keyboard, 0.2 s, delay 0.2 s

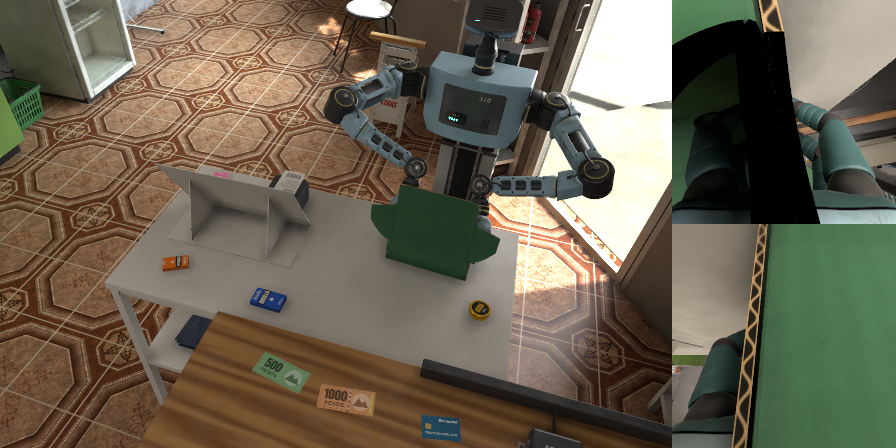R 205 1137 1158, -28 73 -62, 92 2 -39, 5, tips 19 -12 129, 19 9 128, -19 9 128, -19 -12 130. L 430 1131 1056, -12 71 -70, 92 -19 -35, 6, tips 19 0 128, 19 -22 128, -19 -16 128, -19 4 129. Base. Camera 2022, 1 68 73, 100 -2 0

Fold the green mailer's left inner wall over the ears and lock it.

R> x5 L> x6
